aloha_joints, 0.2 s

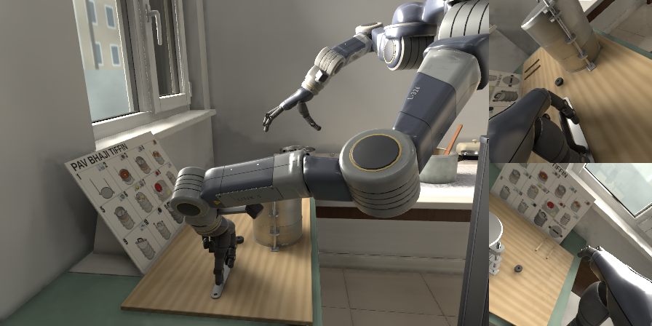R joints 76 101 -101 131 55 -56 69, 402 -236 249, 0 0 -100, 100 1 0, 96, tips 15 -34 108, 21 128 109, 4 128 110, -12 129 106, -30 123 86. L joints 38 54 -76 49 92 -74 -91, 529 191 33, 0 0 -100, 2 100 0, 62, tips 14 4 125, 24 -58 126, 6 -90 125, -10 -40 66, -21 -39 60. Torso joints 635. Base. Camera 354 830 429, 18 -95 -25, -98 -18 -5
[0.671, 0.951, -1.318, 0.862, 1.610, -1.291, -1.580, 0.65, 0.014, 0.004, 0.125, 0.024, -0.058, 0.126, 0.006, -0.090, 0.125, -0.010, -0.040, 0.066, -0.021, -0.039, 0.060, 1.319, 1.767, -1.758, 2.295, 0.968, -0.983, 1.212, 1.00, 0.015, -0.034, 0.108, 0.021, 0.128, 0.109, 0.004, 0.128, 0.110, -0.012, 0.129, 0.106, -0.030, 0.123, 0.086, 0.635, 0.000, 0.000, 0.000]

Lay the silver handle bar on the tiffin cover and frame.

[0.671, 0.950, -1.318, 0.863, 1.609, -1.292, -1.580, 0.64, 0.015, 0.004, 0.125, 0.024, -0.052, 0.126, 0.007, -0.089, 0.125, -0.010, -0.040, 0.067, -0.021, -0.039, 0.060, 1.319, 1.767, -1.758, 2.295, 0.968, -0.983, 1.212, 1.00, 0.015, -0.034, 0.109, 0.021, 0.128, 0.109, 0.004, 0.128, 0.110, -0.012, 0.129, 0.106, -0.030, 0.123, 0.086, 0.635, 0.000, 0.000, 0.000]
